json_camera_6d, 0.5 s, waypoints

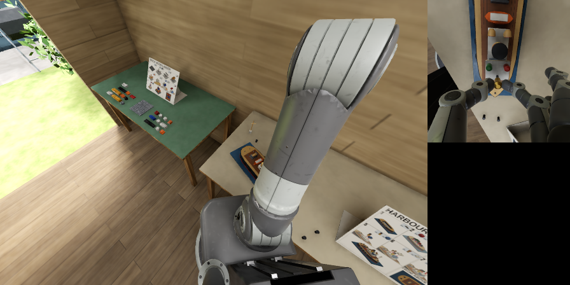R 349 149 790, 6 54 84, 85 -46 24, 11, tips 0 -20 175, 30 95 176, 0 15 177, -30 106 171. Base. Camera 926, 0 -57 -82
{"arm": {"position": [0.349, 0.149, 0.790], "rotation": [-0.518, -0.701, 0.490, 0.854, -0.461, 0.243], "gripper": 0.011, "thumb": [0.000, -0.020, 0.175], "index": [0.030, 0.095, 0.176], "middle": [0.000, 0.015, 0.177], "ring": [-0.030, 0.106, 0.171]}, "base": [0.000, 0.000, 0.000]}

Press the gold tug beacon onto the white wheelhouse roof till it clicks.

{"arm": {"position": [0.349, 0.154, 0.800], "rotation": [-0.518, -0.701, 0.490, 0.854, -0.461, 0.242], "gripper": 0.000, "thumb": [0.000, -0.006, 0.170], "index": [0.030, 0.095, 0.176], "middle": [0.000, -0.006, 0.168], "ring": [-0.030, 0.108, 0.170]}, "base": [0.000, 0.000, -0.001]}
